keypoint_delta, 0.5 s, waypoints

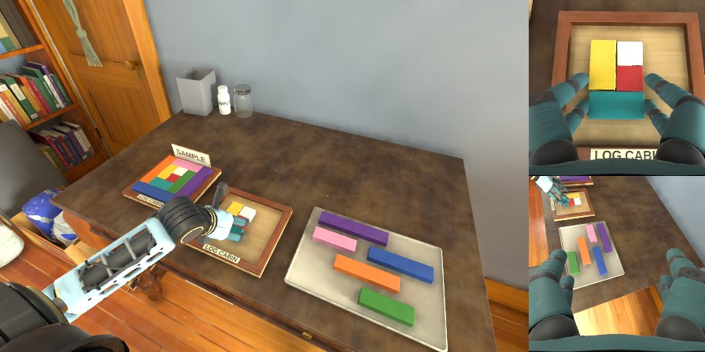R 466 238 226, -51 60 61, 68 -14 72, 112, tips 19 -66 131, 19 66 131, -19 66 131, -19 -66 131. L -91 541 410, 26 79 56, 91 0 -42, 64, tips 19 40 131, 19 -40 131, -19 -41 131, -19 41 131. Base. Camera 582, 0 67 74, 100 0 0

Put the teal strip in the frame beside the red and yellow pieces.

R500500500 L500500500516500492484500507t500509500i500491500m500504501r500496501
